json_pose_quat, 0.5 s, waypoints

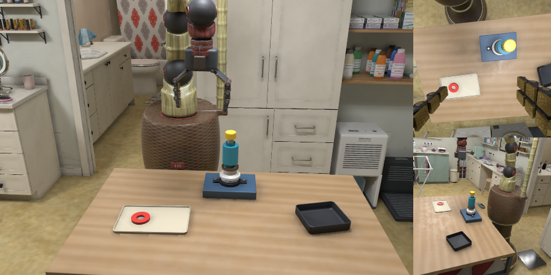R 575 123 1187, 0 -1 -100, 11 99 -1, 129. Base. Camera 1662 164 1545, -92 -2 -39, -2 100 -1
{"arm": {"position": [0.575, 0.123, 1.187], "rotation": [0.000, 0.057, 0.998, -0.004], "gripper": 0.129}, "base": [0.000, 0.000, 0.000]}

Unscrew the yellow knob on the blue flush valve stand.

{"arm": {"position": [0.516, 0.201, 1.160], "rotation": [-0.002, 0.225, 0.974, -0.002], "gripper": 0.066}}
